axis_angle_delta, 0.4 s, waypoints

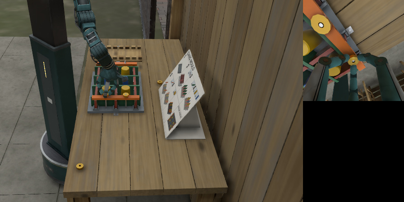R -115 -443 107, -19 7 -98, -94 29 20, 24, tips 0 -20 151, 18 10 151, -17 10 151. Base. Camera -1027 -1503 1054, 63 52 -58, 66 -75 5

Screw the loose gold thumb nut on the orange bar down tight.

position: 0.0 0.1 0.0; rotation: -0.02 0.02 1.00 24.4; gripper: 2.8; thumb: 0.0 -0.2 0.0; index: 0.1 0.1 0.0; middle: -0.1 0.1 0.0
base: 0.0 0.0 0.0
